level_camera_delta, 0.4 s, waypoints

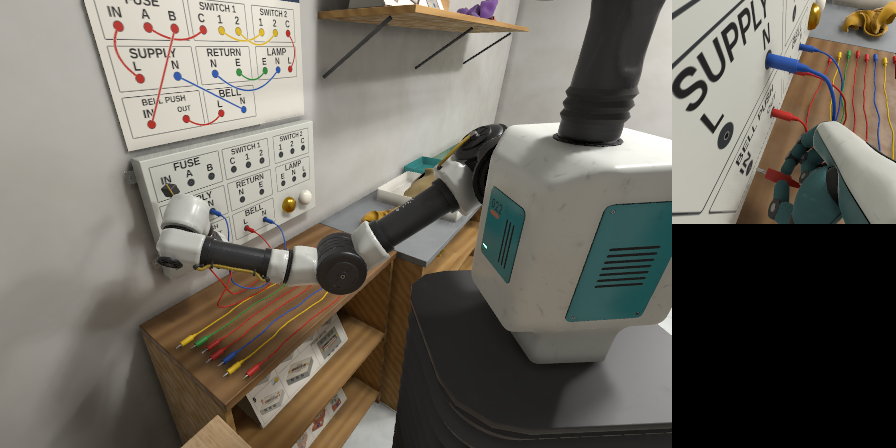R -334 468 683, -53 84 12, 60 27 75, 1, tips 18 34 106, 18 56 109, 6 45 63, -10 43 56, -22 42 51. Base. Camera 1404, 0 47 88, 100 0 0

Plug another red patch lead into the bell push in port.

R496497503500494501499t501505498i501493496m500500500r500500500l500500500 B500500500
